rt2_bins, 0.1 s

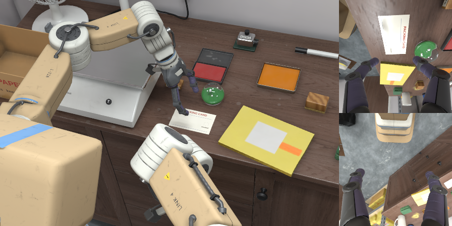R 284 20 277, 0 0 -100, 0 100 0, 126, tips 0 -74 146, 0 74 147. L 488 475 93, 24 -24 -94, 71 71 0, 72, tips 0 45 146, 0 -44 147. Camera 127 -417 1190, 20 61 -77, 90 -42 -10

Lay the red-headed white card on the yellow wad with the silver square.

0 128 128 120 128 128 128 0 128 128 128 128 128 128 128 128 120 128 128 128 109 128 128 128 128 128 128
